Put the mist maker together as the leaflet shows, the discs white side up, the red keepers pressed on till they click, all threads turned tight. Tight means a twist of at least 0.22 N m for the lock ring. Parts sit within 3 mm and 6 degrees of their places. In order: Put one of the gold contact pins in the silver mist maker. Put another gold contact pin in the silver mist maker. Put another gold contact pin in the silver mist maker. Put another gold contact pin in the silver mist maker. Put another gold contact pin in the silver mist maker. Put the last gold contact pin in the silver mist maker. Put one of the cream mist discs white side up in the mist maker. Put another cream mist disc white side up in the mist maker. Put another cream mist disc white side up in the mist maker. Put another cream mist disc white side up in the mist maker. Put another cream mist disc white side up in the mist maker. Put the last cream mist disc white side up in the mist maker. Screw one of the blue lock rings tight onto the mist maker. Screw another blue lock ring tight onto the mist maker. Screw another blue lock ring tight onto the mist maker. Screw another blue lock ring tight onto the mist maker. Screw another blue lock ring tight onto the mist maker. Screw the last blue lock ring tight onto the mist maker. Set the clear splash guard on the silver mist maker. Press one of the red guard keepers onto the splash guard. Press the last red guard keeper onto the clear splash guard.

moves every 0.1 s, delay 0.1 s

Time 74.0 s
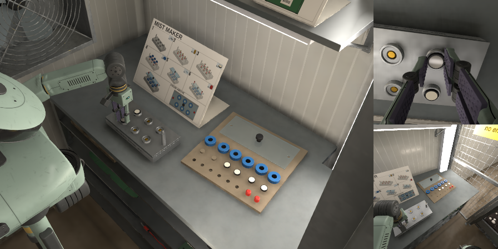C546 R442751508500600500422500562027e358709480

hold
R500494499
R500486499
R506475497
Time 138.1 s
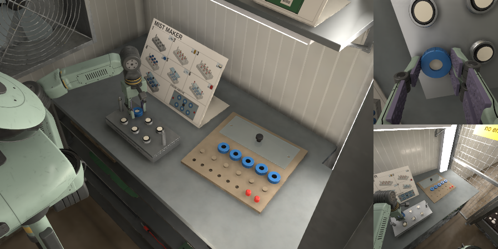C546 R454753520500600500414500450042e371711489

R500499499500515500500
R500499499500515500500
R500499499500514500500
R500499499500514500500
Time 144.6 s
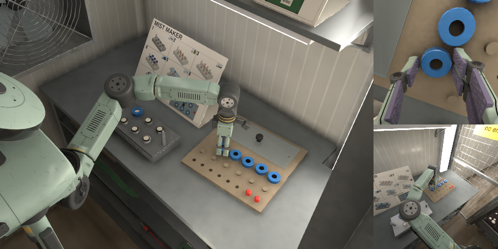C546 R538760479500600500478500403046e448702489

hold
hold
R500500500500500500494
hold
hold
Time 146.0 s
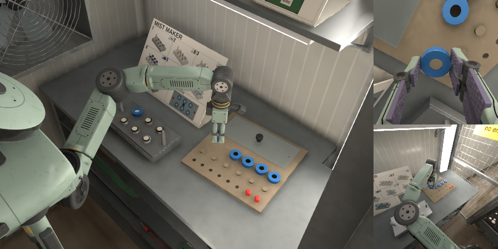C546 R530744481501600500493500400042e443696488

R449484516500449501500e453494510
R448491516499445501500e450498509
R447494516499445500500e449498506
R446498517499444501500e447499503
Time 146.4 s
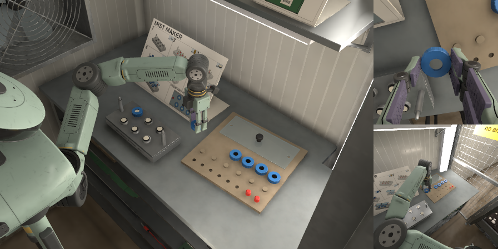C546 R510738487501600500560500420042e424694492

R446499517500444501500e448502501
R447500517500444501500e448499496
R448500516499446501500e449496491
R446501517499445501500e449501491
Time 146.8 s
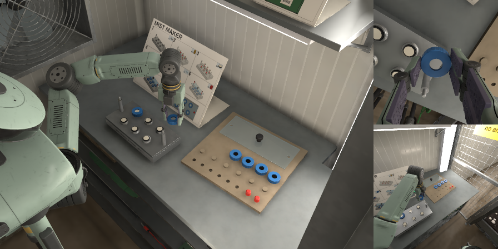C546 R488737494500600501599500486042e402694493

R448500516500446500500e451501487
R448501517500445500500e452498482
R446501517500445500500e453503482
R445503517499447501500e455504480
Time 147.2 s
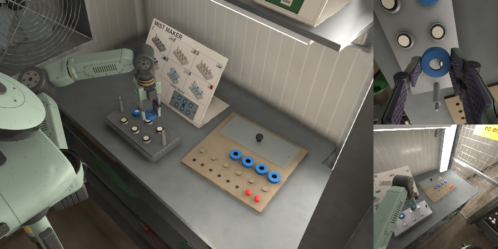C546 R466737501501600501581499559042e381693487

R447508517499452501500e458508480
R453516515500466501500e463511482
R463522511500482500500
R478524507
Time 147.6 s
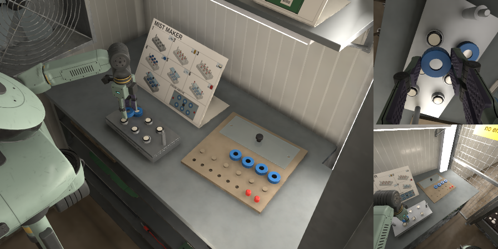C546 R446742507500600500535500594042e363697479

R491522503
R499513501500500501500
R500505500
hold
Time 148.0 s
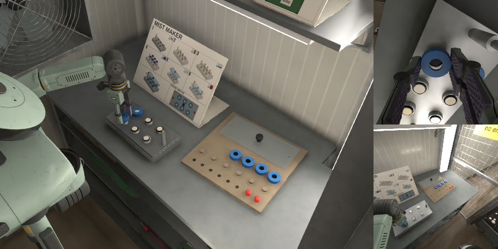C546 R442749508500600500532500595042e358701477

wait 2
R501502500
R501504499
R500505499
R500505500
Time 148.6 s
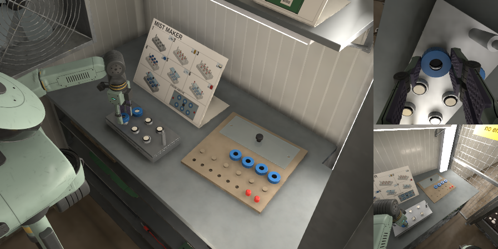C546 R442750508500600500532500595042e358701477

R500506500
hold
R500502500
hold
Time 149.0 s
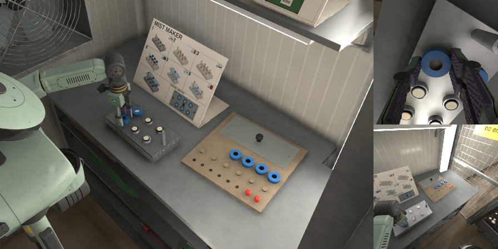C546 R442752508500600500532500595042e358702477

hold
R500501500500508500500
R500501500500518500500
R500501500500534500500
R500501500500548500500e500522509
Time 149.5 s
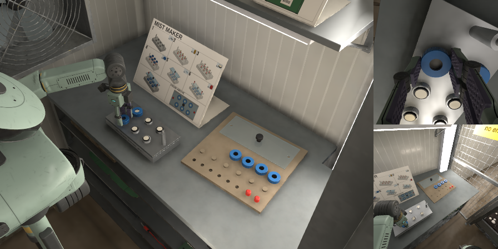C546 R442752508500600500542500591042e358703477

R500501500500556500500e500513505
R500501500500557500500e500506502
R501501500500557500500e499499499
R501501500500557500500e500500500
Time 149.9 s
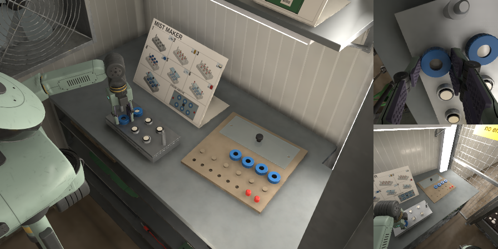C546 R442752508500600500592500539042e358708479

R501501500500558500500e500503501
R501501500500558500500e500500500
R501500500500557500500e500500500
R501500500500557500500e500497499
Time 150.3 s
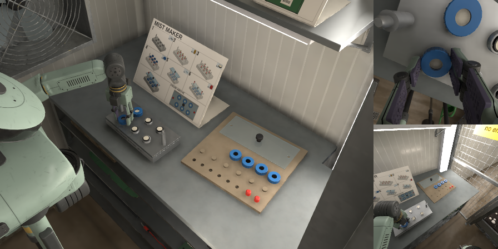C546 R442752508500600500592500460042e358708479

R501500500500557500500
R501500500500558500500e501498500
R501500500500558500500e501501501
R501500499500557500500e501494498
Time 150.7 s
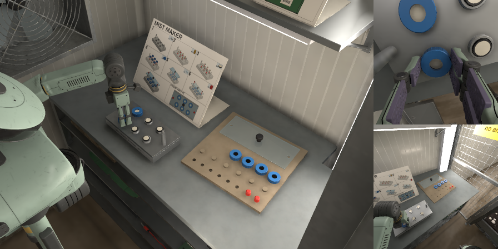C546 R441752508500600500534500406042e358709480

R501500499500557500500e502500501
R501500499500557500500e501499500
R501500499500558500500e501501501
R501500499500558500500e501503502
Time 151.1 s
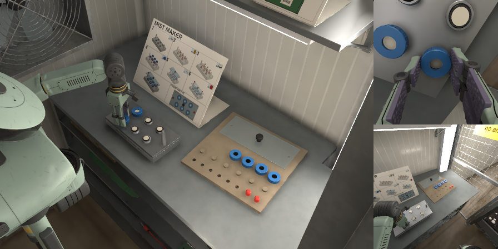C546 R442752508500600500456500410042e358708479

R501500499500557500500e501500501
R501500499500556500500e500500500
R501500499500556500500e500495498
R501500499500557500500
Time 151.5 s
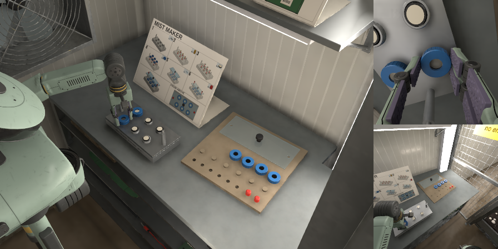C546 R442752508500600500405500470042e358708480

R500500499500557500500e501499500
R500500499500555500500e501502501
R500500499500547500500
R500500499500534500510
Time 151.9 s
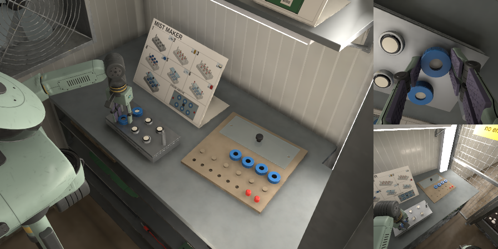C546 R442752508500600500412500547042e358708480

R500500499500512500508
R500501500500490500500
R500501500500467500500e501485495
R500500500500451500500
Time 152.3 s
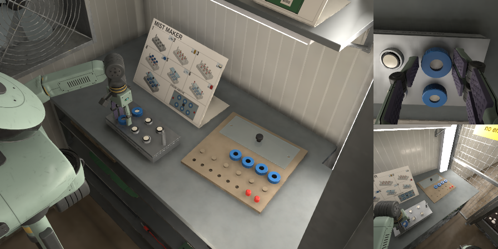C546 R442752508500600500424500565050e358711480

R500499500500445500500
R500500500500444500500
R500500500500442500500
R500500500500443500500e500491496
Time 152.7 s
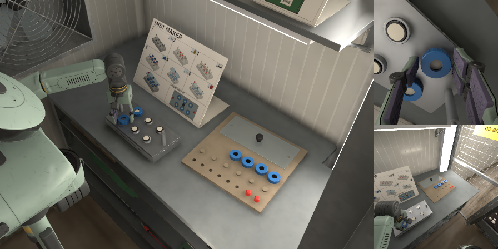C546 R442752508500600500400500497050e358702477

R500500500500442499500e499497498
R500500500500443499500e499502500
R500500500500443500500e500498499
R500500500500442500500e501501501
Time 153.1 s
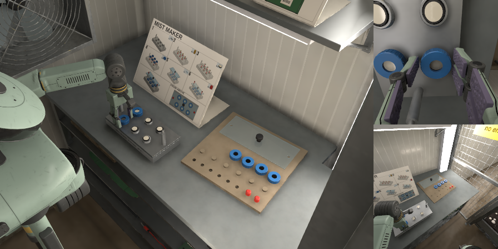C546 R442752508500600500433500426050e358699476

R500500500500442500500e500498499
R500500500500442500500e499502500
R500500500500442500500e500498499
R500500500500443500500e499501500
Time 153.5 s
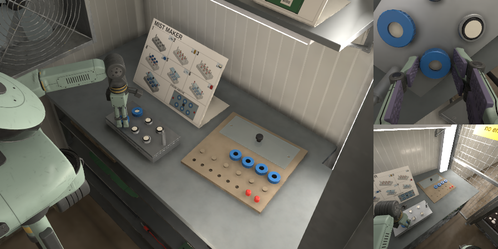C546 R442752508500600500509500400050e358699476

R500500500500442500500e500498499
R500500500500443500500e499501500
R500500500500443500500e499504502
R500500500500443500500e499502501
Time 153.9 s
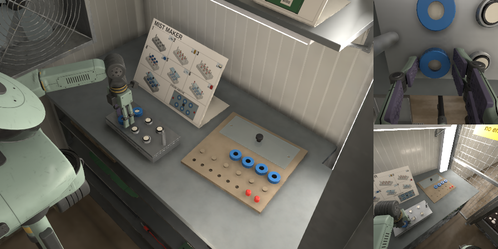C546 R442752508500600500578500438050e358699476

R500500500500442500500e501501501
R500500500500443500500e500499499
R500500500500442500500e500501500
R500500500500443500500e500498499
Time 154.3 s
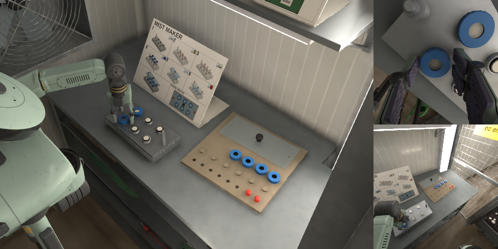C546 R442752508500600500599500515050e358700476

R500500500500442500500e500500500
R500500500500445500500e500499500
R500500500500454500500
R500500500500466500500
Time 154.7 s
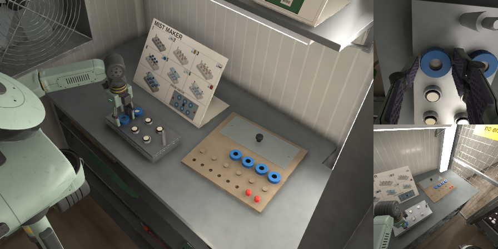C546 R442752508500600500558500581050e358699476

R500500500500480500500
hold
hold
hold
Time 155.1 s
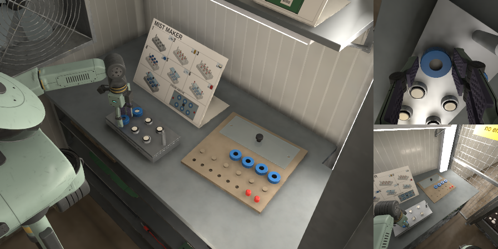C546 R442752508500600500529500596050e358696474

R500500500500512500488e499508503
R500500500500525500500
R500500500500540500500
R500500500500550500500
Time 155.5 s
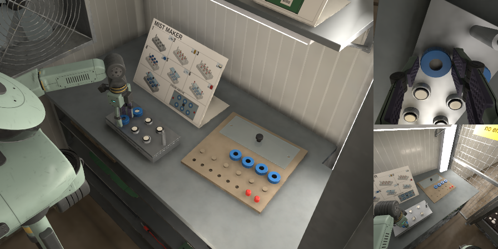C546 R442752508500600500544500590047e358699475

R500500500500555500500
R500500500500557500500
R500500500500557500494e501513506
R500500501500557500500e501506503
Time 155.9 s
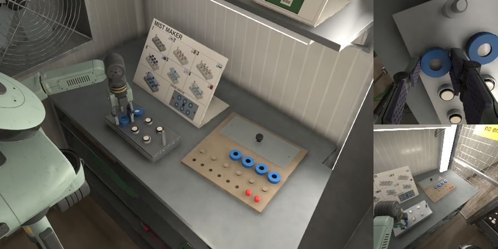C546 R442752508500600500593500536043e358707479

R501499501500557500500e500498500
R501499501500556500500e500499500
R501499500500557500500e501501501
R501499500500556500500e500500500
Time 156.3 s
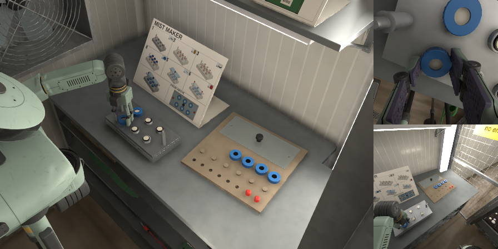C546 R442752508500600500591500458042e358708479

R501499500500556500500e500502501
R501499500500557500500e500496499
R502499500500557500500e501500501
R502499500500556500500e500494498
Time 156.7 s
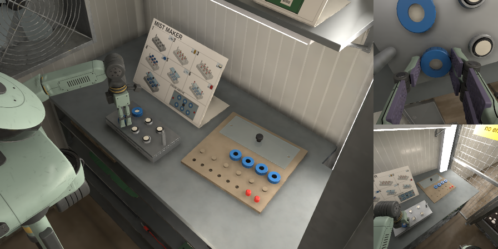C546 R441752508500600500534500406042e358709480

R502499500500557500500e500500500
R502499499500557499500e500498499
R501499499500557499500e500501500
R501499499500557500500e500502501
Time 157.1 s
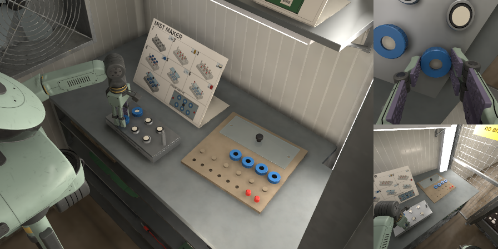C546 R441752508499600500457500410042e358708480

R501499499500558500500e500499500
R501499499500558500500
R501499499499557500500e500497499
R501499499499557500500e501499500
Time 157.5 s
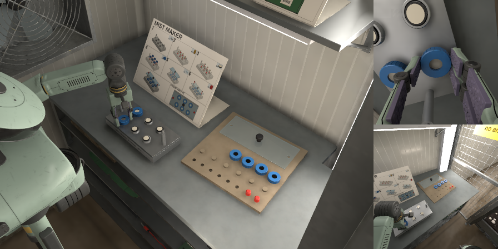C546 R442752508500600501405500468042e358709480

R501499498500556500500e500493497
R501499499500554500500e500499500
R500499499500546500500
R500499499500534500510
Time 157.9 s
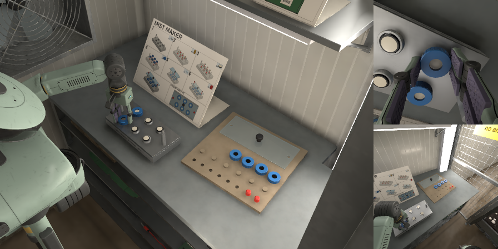C546 R442752508500600501411500545042e358708479

R500499499500512500507
R500500499500490500500
R500501500500467501500
R500501500499451500500
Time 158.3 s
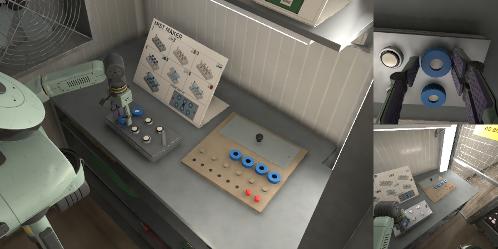C546 R442752508500600501423500563050e358710480

R500499500500444500500e499477490
R499500500500443500500
R500500500500443500500
R500500500500443499500e500492496
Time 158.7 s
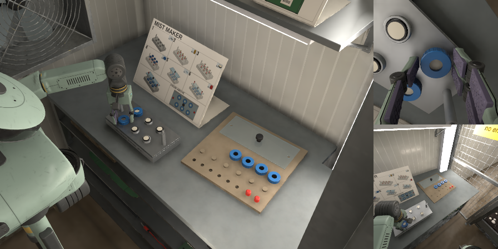C546 R442752508499600500400499494050e358702477

R500499500500442499500e499497498
R500500500500443500500e499503501
R500500500500443500500e500505502
R500500500500442500500e500503501
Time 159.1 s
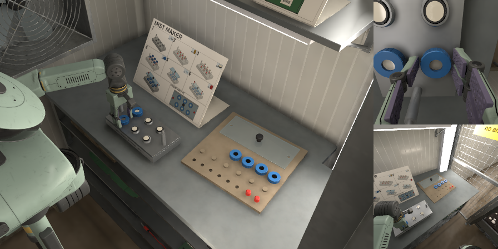C546 R442752508500600500435500424050e358699476

R500500500500442500500e500501501
R500500500500442500500e501498500
R500500500500442500500e499501500
R500500500500442500500e500499499
